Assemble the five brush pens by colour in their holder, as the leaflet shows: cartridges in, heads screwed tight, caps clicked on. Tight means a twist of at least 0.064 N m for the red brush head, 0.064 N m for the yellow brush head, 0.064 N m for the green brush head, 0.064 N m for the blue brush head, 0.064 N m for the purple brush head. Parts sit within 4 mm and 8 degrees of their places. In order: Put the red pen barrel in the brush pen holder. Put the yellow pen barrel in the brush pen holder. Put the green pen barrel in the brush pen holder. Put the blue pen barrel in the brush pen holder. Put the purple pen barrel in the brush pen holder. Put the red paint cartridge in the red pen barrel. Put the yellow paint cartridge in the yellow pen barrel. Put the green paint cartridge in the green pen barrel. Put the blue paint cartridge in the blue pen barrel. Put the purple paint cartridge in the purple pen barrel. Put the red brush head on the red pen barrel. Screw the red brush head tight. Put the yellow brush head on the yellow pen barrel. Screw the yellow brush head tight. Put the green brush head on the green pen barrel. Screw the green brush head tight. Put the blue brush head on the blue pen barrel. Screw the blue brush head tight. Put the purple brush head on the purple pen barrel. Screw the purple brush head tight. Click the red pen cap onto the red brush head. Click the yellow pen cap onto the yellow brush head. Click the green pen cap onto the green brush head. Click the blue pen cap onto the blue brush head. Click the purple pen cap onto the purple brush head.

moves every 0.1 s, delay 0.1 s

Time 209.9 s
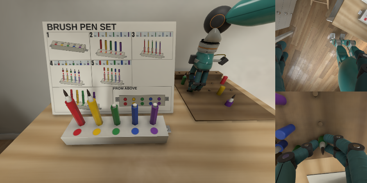C536 R561561339500600500492500400009t500487646i512513647m488513647e614478292 L398465237499600500592501540126t500575645i512426647m488426647e395416163 E476537

R500489500t500516492m500485494
R499478498500499500500t500516493i500487495
R496466494500497500500t500511496i500491497m500489496
R490459484500494500500
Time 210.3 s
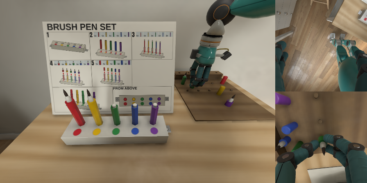C536 R560554339500600500493500400008t500488645i512512646m488513647e615476292 L398465237499600500592501540126t500575645i512426647m488426647e395416163 E476537

R482458472500490500500
R475464461499486500500t500513495
R471469455499484500500t500514494i500489496m500488496
R468477452499482499500t500516493i500488495m500486495e493492506
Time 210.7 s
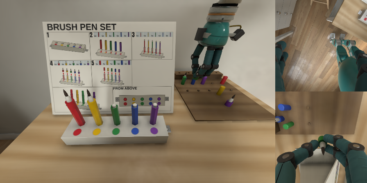C536 R552537326500600500510500400009t500487646i512512647m488513647e617468290 L398465237499600500592501540126t500575645i512426647m488426647e395416163 E476537

R464484450499480499500t500516492m500485494
R458491455499476500500i500487495
R451495464499472500500m500486494
R443495473499469500500
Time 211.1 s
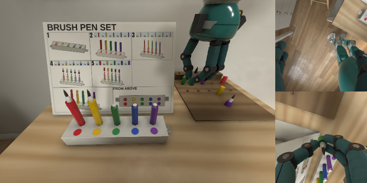C536 R535531306500600500541500409008t500488645i512512647m488512647e611468295 L398465237499600500592501540126t500575645i512426647m488426647e395415163 E476537

R439496480499467500500
R438497483499466500500
R438497484500465500500
R440498484500466501500
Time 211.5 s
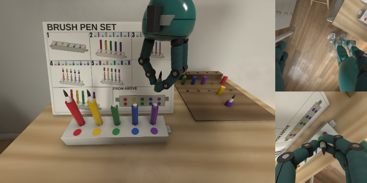C536 R509529297501600499580499440008t500488645i512512647m488512647e586475307 L398465237499600500592501540126t500575645i512426647m488426647e395415163 E476537

R442499485500467501500
R454504488500475500500
R473512493500485500500
R489514497500493501500
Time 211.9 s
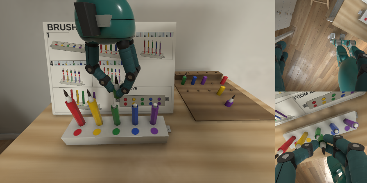C536 R489530292502600499597498476008t500488645i512512647m488512647e560478310 L398465237499600500592501540126t500575645i512426647m488426647e395415163 E476537

R497508500
hold
hold
hold
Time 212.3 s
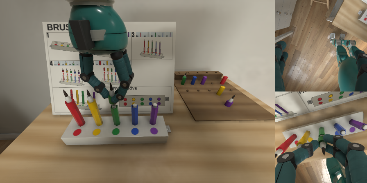C536 R485533292501600499598499482008t500488645i512512647m488512647e557480310 L398465237499600500592501540126t500575645i512426647m488426647e395416163 E476537

R500502499500500498500
R499505499499500496500
R499508500499500496500
R499509501499503498500
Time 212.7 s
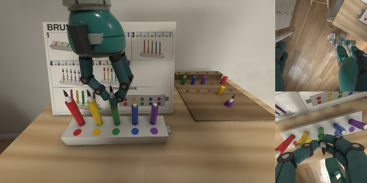C536 R485535291504600499598495482008t500488645i512512647m488512647e556480310 L397465237499600500592501540126t500575645i512426647m488426647e395416163 E476537

R500506501500517500500
R501502501501533500500
R501501501500545500500
R501501501500551500500
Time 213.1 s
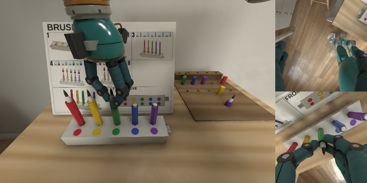C536 R485537292505600498591495458008t500488645i512512647m488512647e555482309 L398465237499600500592501540126t500575645i512426647m488426647e395416163 E476537

R501501501501554500500
R502501501501555500500e506505499
R502501501500556500500
R502501500500555500500
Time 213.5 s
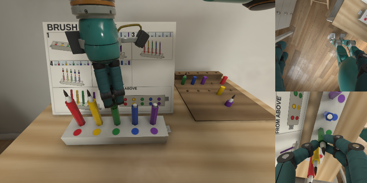C536 R486537292502600496526495404008t500488645i512512647m488512647e558485309 L398465237499600500592501540126t500575645i512426647m488426647e395416163 E476537

R502501500500555500500
R502501500501554500500
R501501500501555500500
R501501499500555500500
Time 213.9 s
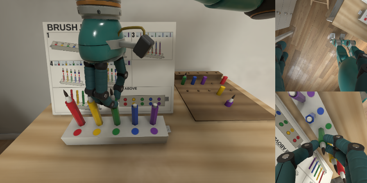C536 R487537292498600497449496414008t500487645i512512647m488512647e560488308 L398465237499600500592501540126t500575645i512426647m488426647e395416163 E476537

R501501499500555500500e502507498
R501501499500555500500e501497501
R501501499501555500500
R501501499501554500500e498502500
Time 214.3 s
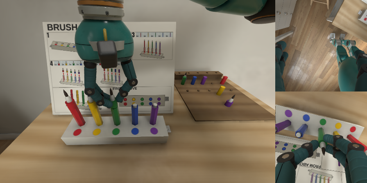C536 R487537292497600500402497479008t500487645i512512647m488512647e561490308 L398465237499600500592501540126t500575645i512426647m488426647e395416163 E476537

R500501498500554500500e497496501
R499501499500554500500t500515493i500487494
R499501499500554500500e495493501
R499501498500555500500
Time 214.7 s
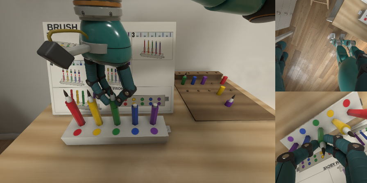C536 R487537291497600503412496547008t500487645i512512646m488512647e560489308 L398465237499600500592501540126t500575645i512426647m488426647e395416163 E476537

R499501499500554500500e494494502
R499501499500555500500e494493502
R499501500500555500500e494495501
R498501500500555500500e494493501
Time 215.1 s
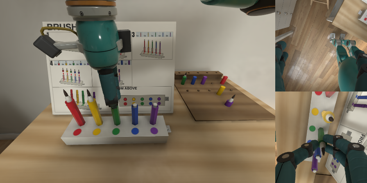C536 R486537291501600504482496598008t500487645i512512646m488512647e557487308 L397465237499600500592501540126t500575645i512426647m488426647e395416163 E476537

R498501500500555500500
R499501501501554500500
R499501501501548500500
R499501501500540500500e497505498
